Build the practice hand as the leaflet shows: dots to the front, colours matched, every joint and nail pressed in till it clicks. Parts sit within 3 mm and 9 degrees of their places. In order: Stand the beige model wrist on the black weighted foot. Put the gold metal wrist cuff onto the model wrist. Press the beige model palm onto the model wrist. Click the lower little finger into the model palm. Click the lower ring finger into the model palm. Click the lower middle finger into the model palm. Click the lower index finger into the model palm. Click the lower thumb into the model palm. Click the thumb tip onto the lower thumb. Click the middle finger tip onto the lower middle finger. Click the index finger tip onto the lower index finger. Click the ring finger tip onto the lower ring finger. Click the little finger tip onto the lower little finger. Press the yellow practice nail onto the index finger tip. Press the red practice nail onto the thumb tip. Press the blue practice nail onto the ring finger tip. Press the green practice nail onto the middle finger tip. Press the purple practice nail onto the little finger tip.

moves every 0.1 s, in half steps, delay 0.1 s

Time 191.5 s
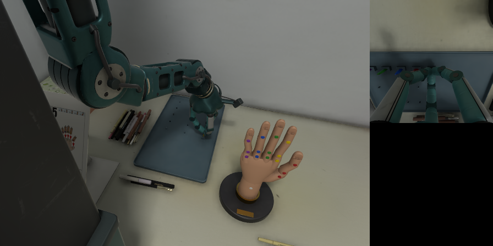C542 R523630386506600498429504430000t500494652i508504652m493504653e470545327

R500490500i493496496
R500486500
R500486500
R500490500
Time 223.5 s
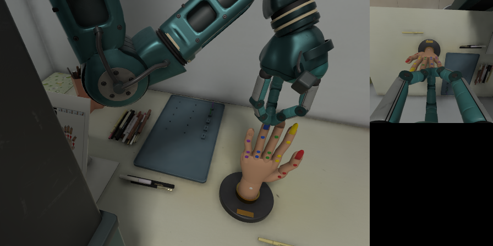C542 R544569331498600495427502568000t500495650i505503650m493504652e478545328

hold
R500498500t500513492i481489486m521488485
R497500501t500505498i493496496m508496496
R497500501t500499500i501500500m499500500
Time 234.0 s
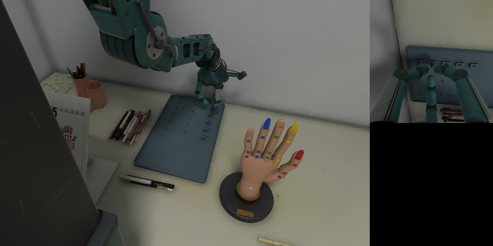C542 R529624415505600504433506426014t500485652i513508652m487508653e482541348

hold
R502500501
hold
hold
R502504501500502500500t500499500i501501501m499501500
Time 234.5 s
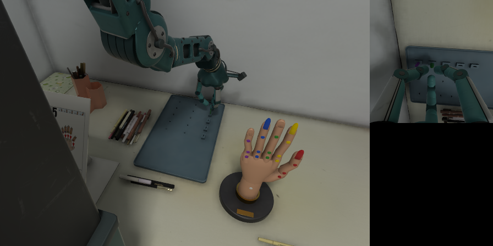C542 R529625415505600504433506426014t500485652i513508652m487508653e483541349

R502508501500504500500t500498500m498501500
R502516501500508500500i502501500
R503522499498508499500
R503520499500506500500
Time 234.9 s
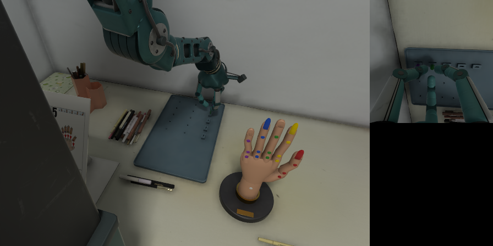C542 R529627415505600504430506429018t500483652i514508653m485509653e483540350

R500514500
hold
hold
hold
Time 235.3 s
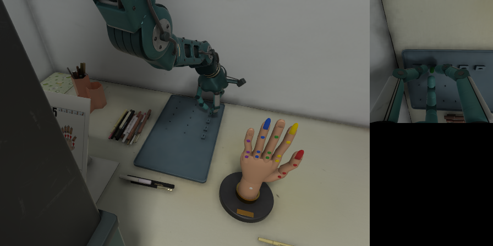C542 R530629415505600504429506430019t500483652i515509652m485509653e485539352

Rt500505500i496498500m505497500
hold
Rt500505500i496498500m505497500
Rt500505500i496498500m505497499
Rt500505500i496498500m505497500
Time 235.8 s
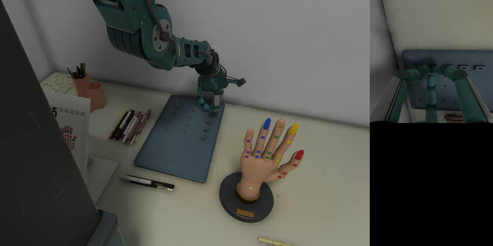C542 R530629415505600504429506430010t500487653i512507652m489506653e484539352

Rt500505500i496498500m505497500
Rt500505500i495497500m504497500
Rt500501499i498499499m502499498
Rt500504497i494497496m506496496
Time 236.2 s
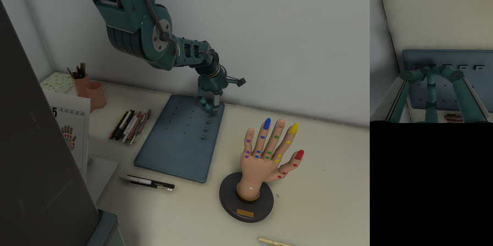C542 R530629415506600504429507430001t500492653i509505653m493504654e484539352

Rt500507496i491495494m510494494
hold
Rt500506497i493496496m509495495
R500498500
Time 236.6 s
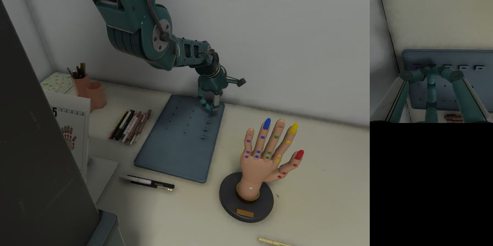C542 R530629415505600504429506430000t500493652i508504652m494504653e484539352

R500494500
R500490500m509495494
R500488500
R500488500
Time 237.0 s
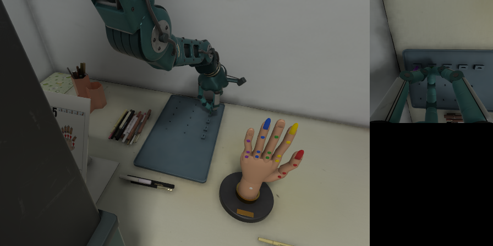C542 R530628415505600504429506430000t500493652i508504652m494504653e484540351

R500490500
R502494501
R500496500
R500498500
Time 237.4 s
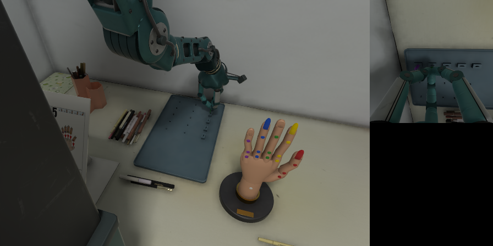C542 R530626415505600504429507430000t500493652i508504652m494504653e483540350

hold
hold
R501488498t500511494i486492491m515491490
R502474497498502499500t500518489i477487483m524486482
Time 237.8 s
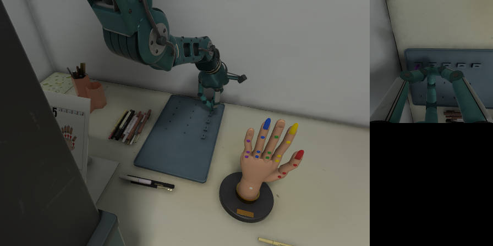C542 R530626415505600504429506430000t500493652i508504652m494504652e483540350

R502454488498506499500t500520487i474485480m527485478
R505438480500512500500i475486480m527484477
R509428459502520501500
R515422442500530500500
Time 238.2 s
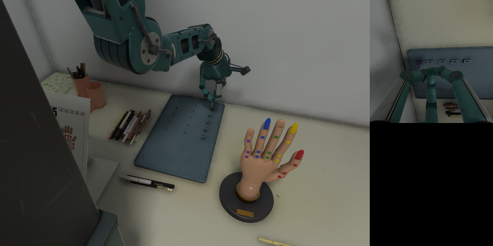C542 R530615412506600503425507434000t500495651i506504651m494503652e481542345

R516420424499538502500
R520420412499544502500
R521424406497548501500
R523426403497552501500
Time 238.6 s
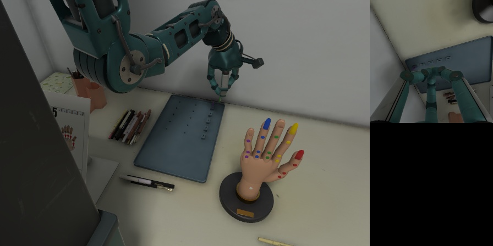C542 R534599396506600502410507458000t500495651i506504651m494503652e476544335

R524430401498552499500
R526430397498554499500
R524432396497554501500t500517489i475487480m528484476
R526432397497554501500i475487480
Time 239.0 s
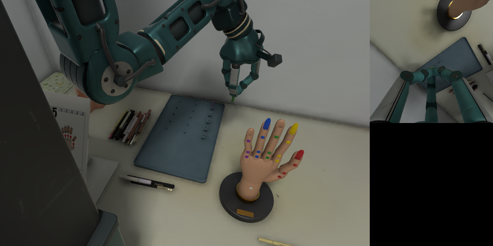C542 R539584375507600500400507494000t500495651i506504651m494503652e472545329

R527434396498554499500i475487480
R527434396498554499500i475487480
R525436395498556499500i475487480
R525436395498556499500i475487480
